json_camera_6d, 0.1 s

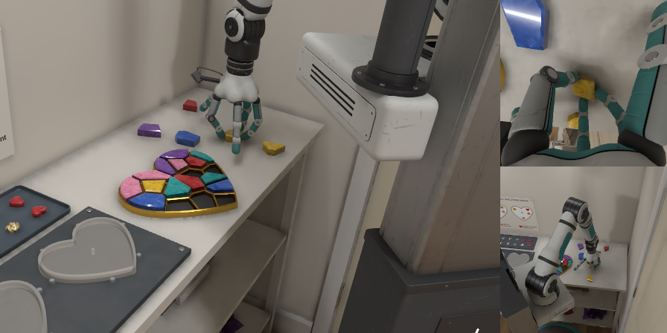R -42 -83 1199, -12 87 49, 91 -9 39, 41, tips 0 -27 147, 113 -36 129, 17 23 147, -17 24 146, -112 -37 129. Base. Camera 535, 12 -87 -48
{"arm": {"position": [-0.042, -0.083, 1.199], "rotation": [-0.387, -0.492, 0.780, 0.914, -0.095, 0.394], "gripper": 0.041, "thumb": [0.000, -0.027, 0.147], "index": [0.113, -0.036, 0.129], "middle": [0.017, 0.023, 0.147], "ring": [-0.017, 0.024, 0.146], "little": [-0.112, -0.037, 0.129]}, "base": [0.000, 0.000, 0.000]}

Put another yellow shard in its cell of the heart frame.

{"arm": {"position": [-0.042, -0.083, 1.199], "rotation": [-0.387, -0.493, 0.779, 0.914, -0.095, 0.394], "gripper": 0.032, "thumb": [0.000, -0.024, 0.147], "index": [0.112, -0.036, 0.130], "middle": [0.014, 0.020, 0.146], "ring": [-0.015, 0.021, 0.146], "little": [-0.112, -0.036, 0.129]}, "base": [0.000, 0.000, 0.000]}
